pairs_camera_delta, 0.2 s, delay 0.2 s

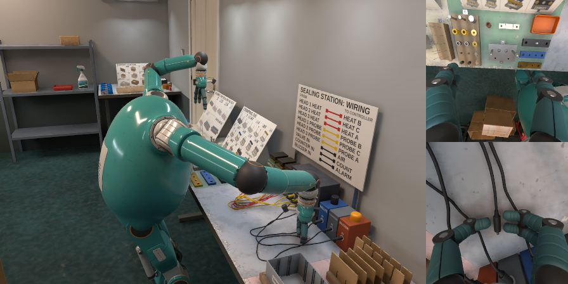R 328 354 1186, -1 94 34, 21 -33 92, 18, tips 0 -19 129, 12 17 130, -12 17 130. L -64 -205 1725, -1 94 34, 31 33 -89, 126, tips 0 75 145, 12 -74 147, -12 -74 147. Base. Camera 733, 1 -94 -34

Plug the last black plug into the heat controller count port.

R: position x=-1 y=+2 z=+0 rotation rx=-0.1 ry=-0.1 rz=+0.1 grip=-9 thumb thumb_x=+0 thumb_y=+5 thumb_z=+0 index index_x=+0 index_y=-4 index_z=+0 middle middle_x=+0 middle_y=-5 middle_z=+0 | L: position x=+0 y=+1 z=+0 rotation rx=+0.0 ry=+0.0 rz=+0.1 | base forward=+0 left=+0 turn_left=+0.0
